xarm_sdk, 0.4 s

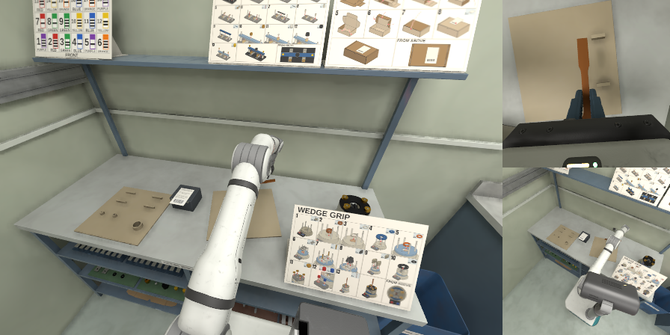R 77 -682 140, 29 10 -95, 24 -97 -3, 12. Base. Head -77 36. Camera -57 64 780, 18 -79 -59, -98 -22 0
arm.set_servo_cartesian([77.0, -682.2, 140.1, -178.3, -17.6, 13.6])
arm.set_gripper_position(90)
base.move(0.0, 0.0, 0.0)
head.move(-77.3, 35.8)

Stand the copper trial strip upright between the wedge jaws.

arm.set_servo_cartesian([-30.1, -646.2, 201.6, -176.8, 0.9, 10.7])
arm.set_gripper_position(0)
base.move(0.1, 0.0, 0.0)
